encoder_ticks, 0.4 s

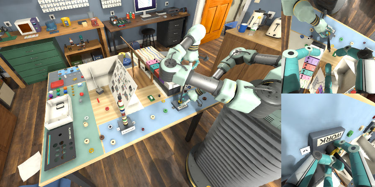R joints 79 -2 -128 91 27 -33 89, 453 186 29, 29 62 -73, 31 67 68, 37, tips 0 29 102, 23 13 148, -21 12 148. L joints 98 41 -78 108 149 -132 83, 460 196 345, 0 0 -100, -82 57 0, 44, tips 0 30 132, 26 -15 132, -26 -15 132. Torso joints 418. Base. Camera -75 753 857, 66 -27 -70, -42 -90 -5
2947,2029,596,3083,2359,1668,3066,37,0,29,102,23,13,148,-21,12,148,3160,2513,1163,3279,3746,548,2987,44,0,30,132,26,-15,132,-26,-15,132,418,0,0,2048

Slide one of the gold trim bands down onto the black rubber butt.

2945,2030,597,3083,2358,1666,3067,44,0,29,102,28,16,147,-25,14,147,3160,2513,1164,3279,3746,548,2987,44,0,30,132,26,-15,132,-26,-14,132,418,0,0,2048
